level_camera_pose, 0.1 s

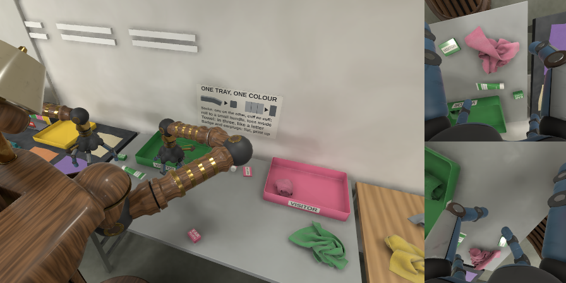R -209 911 960, 0 100 0, -61 0 -79, 48, tips 0 -34 178, 143 0 161, 0 34 178, -143 0 160. L -632 879 1009, -1 100 -1, -97 -1 -24, 182, tips 0 99 179, 144 0 159, 0 -102 179, -145 0 158. Base. Camera 1908, 0 60 80, 100 1 0
R448728490500600500439500421048t500500500i500500500m500500500r500500500 L342720502499600499403499476182t500500500i500500500m500500500r500500500 B500500500

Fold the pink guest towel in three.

R445728489500600500431500428035t500508497i499500501m500488496r502500502 L340721503499600499402499480168t500494500i502500498m500511500
